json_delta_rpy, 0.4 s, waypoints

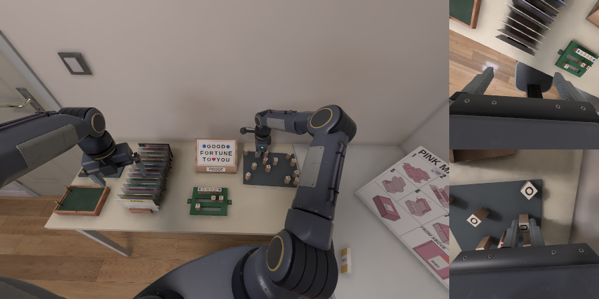R 556 -388 40, 0 0 -100, 92 -38 0, 18. L 445 165 276, 0 0 -100, 0 -100 0, 110. Base. Camera 46 -27 776, 61 -22 -76, -34 -94 0

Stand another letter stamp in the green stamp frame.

{"right": {"position": {"x": 0.3, "y": 0.7, "z": 5.9}, "grip": 0.00}, "left": {"position": {"x": 0.1, "y": 0.0, "z": 0.0}, "rotation": {"roll": 0.0, "pitch": -0.1, "yaw": 0.0}}}
